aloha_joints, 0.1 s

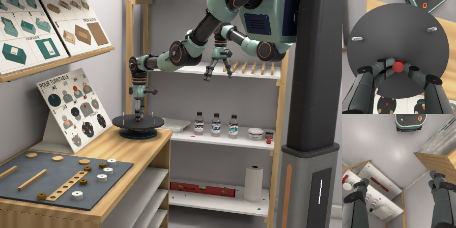R joints 36 -7 73 -6 -109 -88, 594 -181 227, 0 0 -100, 0 100 0, 126, tips 0 -75 146, 12 74 147, -12 74 147. L joints 39 3 42 2 -81 -41, 605 265 79, 0 0 -100, -78 62 0, 17, tips 0 18 146, 12 -16 146, -12 -17 147. Torso joints 936. Base. Camera -1060 1290 595, 79 -57 -25, -58 -82 3
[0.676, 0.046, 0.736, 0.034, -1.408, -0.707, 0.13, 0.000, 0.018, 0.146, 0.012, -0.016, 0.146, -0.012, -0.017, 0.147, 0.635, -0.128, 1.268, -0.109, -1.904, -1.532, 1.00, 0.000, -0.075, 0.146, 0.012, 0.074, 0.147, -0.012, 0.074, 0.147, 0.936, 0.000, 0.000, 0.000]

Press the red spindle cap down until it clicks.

[0.667, 0.046, 0.762, 0.035, -1.423, -0.707, 0.01, 0.000, -0.009, 0.132, 0.012, 0.003, 0.138, -0.012, 0.002, 0.138, 0.633, -0.127, 1.273, -0.109, -1.905, -1.533, 1.00, 0.000, -0.075, 0.146, 0.012, 0.074, 0.147, -0.012, 0.074, 0.147, 0.937, 0.000, 0.000, 0.000]
